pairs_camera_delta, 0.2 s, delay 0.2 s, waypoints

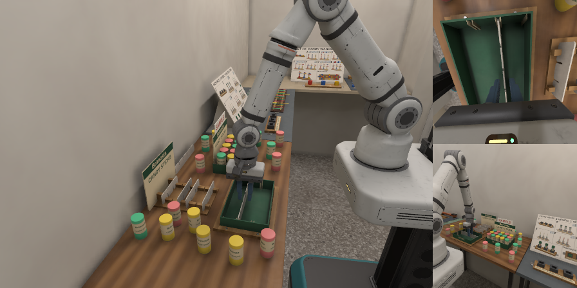R 92 168 840, 4 89 45, -96 -9 26, 20. Base. Camera 569, -4 -89 -45

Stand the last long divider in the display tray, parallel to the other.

position x=+0 y=-3 z=-1 rotation rx=+0.1 ry=+0.0 rz=-0.1 | base forward=+0 left=+0 turn_left=+0.0
